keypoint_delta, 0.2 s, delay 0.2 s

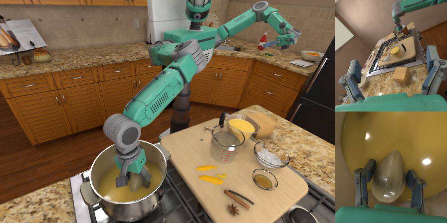R -78 508 326, 13 99 -4, -95 14 29, 57. L 585 185 928, -71 7 -70, -64 33 69, 116. Base. Camera 583, 2 56 83, 100 -4 0

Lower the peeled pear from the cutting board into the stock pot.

R501499500496501502505500499 L500500500500500500500500500 B500500500
